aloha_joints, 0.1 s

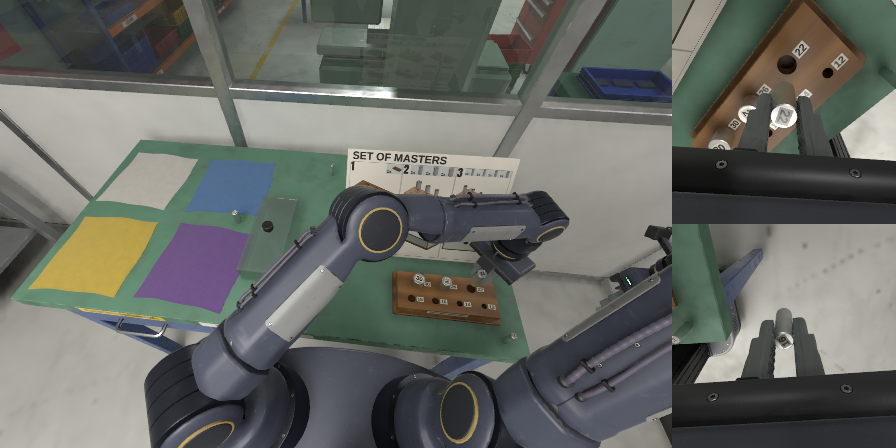R joints 14 21 -48 95 6 53 -60, 302 -558 1001, 0 0 -100, 0 -100 0, 15. L joints -49 81 27 46 -38 79 18, 363 -310 972, -1 1 -100, -83 -56 0, 21. Torso joints 574. Base. Head 5 54. Camera 45 2 1578, 58 5 -81, 9 -100 0
[-0.855, 1.412, 0.477, 0.799, -0.663, 1.372, 0.315, 0.19, 0.242, 0.364, -0.842, 1.660, 0.109, 0.931, -1.056, 0.13, 0.574, 0.000, 0.000, 0.000, 0.086, 0.944]

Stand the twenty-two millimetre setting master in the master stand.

[-0.861, 1.470, 0.462, 0.766, -0.670, 1.334, 0.308, 0.09, 0.241, 0.364, -0.842, 1.660, 0.109, 0.932, -1.055, 0.06, 0.574, 0.000, 0.000, 0.000, 0.083, 0.943]
